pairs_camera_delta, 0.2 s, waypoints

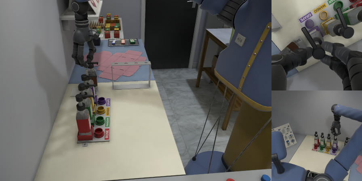R -247 -142 1024, -2 86 51, -48 44 -76, 14, tips 0 -18 175, 15 19 178, -15 19 177. Base. Camera 710, 0 -83 -55

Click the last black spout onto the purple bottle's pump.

position x=-2 y=+13 z=+12 rotation rx=+0.2 ry=-0.3 rz=+0.1 grip=-13 thumb thumb_x=+0 thumb_y=+25 thumb_z=-12 index index_x=+0 index_y=-23 index_z=-10 middle middle_x=+0 middle_y=-22 middle_z=-10 | base forward=+0 left=+0 turn_left=+0.0
